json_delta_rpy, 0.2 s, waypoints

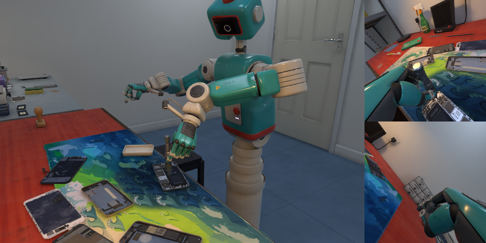R 409 -220 864, 67 3 -74, 74 4 67, 0, tips 14 29 53, 12 32 82, 4 29 49, -6 27 43, -15 25 40. L 475 223 831, 42 -25 -87, -49 -87 1, 4, tips 10 -22 83, 11 -42 83, 4 -29 43, -6 -27 38, -14 -27 34. Camera 745 728 1108, -49 -81 -31, -85 52 -1

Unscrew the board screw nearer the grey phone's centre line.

{"right": {"position": {"x": 0.0, "y": 0.0, "z": -0.1}, "thumb": {"thumb_x": 0.0, "thumb_y": 0.1, "thumb_z": -0.3}, "index": {"index_x": 0.0, "index_y": -0.1, "index_z": 0.2}, "middle": {"middle_x": 0.0, "middle_y": 0.0, "middle_z": -0.1}, "ring": {"ring_x": 0.0, "ring_y": 0.0, "ring_z": -0.1}, "little": {"little_x": 0.2, "little_y": 0.1, "little_z": 0.3}}, "left": {"position": {"x": -0.2, "y": -0.8, "z": -0.6}, "rotation": {"roll": 0.0, "pitch": 0.1, "yaw": 9.5}, "grip": 0.00, "thumb": {"thumb_x": 0.8, "thumb_y": -10.4, "thumb_z": -2.9}, "index": {"index_x": 1.0, "index_y": 9.9, "index_z": -3.3}, "middle": {"middle_x": 0.0, "middle_y": -0.1, "middle_z": 0.0}, "ring": {"ring_x": -0.1, "ring_y": -0.2, "ring_z": 0.0}, "little": {"little_x": 0.4, "little_y": 0.0, "little_z": -0.1}}}
